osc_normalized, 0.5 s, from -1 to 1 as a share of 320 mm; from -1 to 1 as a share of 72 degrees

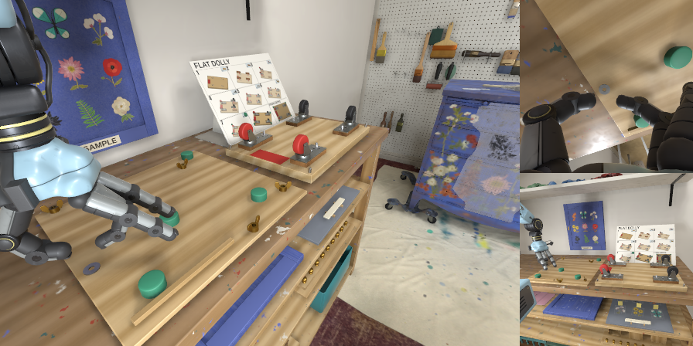R 727 193 49, 0 -1 -100, -67 -74 1, 31, tips 0 -29 158, 30 124 157, 0 26 160, -30 125 157. Base. Camera 357 304 321, 42 -77 -48, -89 -46 -4

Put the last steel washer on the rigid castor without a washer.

[-0.001, 0.011, -0.027, 0.000, 0.000, 0.000, 0.59, 0.000, 0.000, 0.000, 0.000, 0.000, 0.000, 0.000, 0.000, 0.000, 0.000, 0.000, 0.000, 0.000, 0.000, 0.000]
